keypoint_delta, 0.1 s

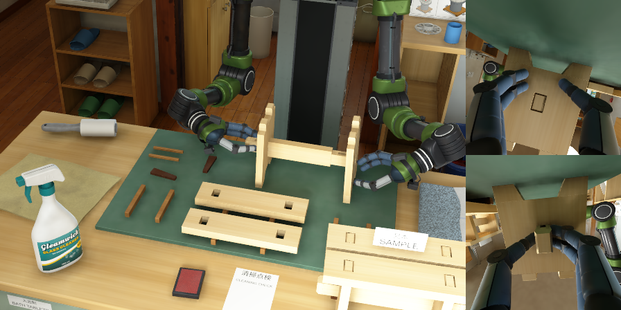R 71 959 1409, 95 21 -23, 24 0 97, 16, tips 0 -16 145, 12 17 146, -12 17 146. L 358 996 1333, -81 46 37, -33 17 -93, 48, tips 0 33 145, 12 -32 146, -12 -32 146. Base. Camera 1058, 1 58 82, 100 -2 0

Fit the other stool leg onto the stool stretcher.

R500502500503500514496499485t500524489i500477490m500476488 L487500504498500495501499503t500500500i500500500m500500500 B500500500
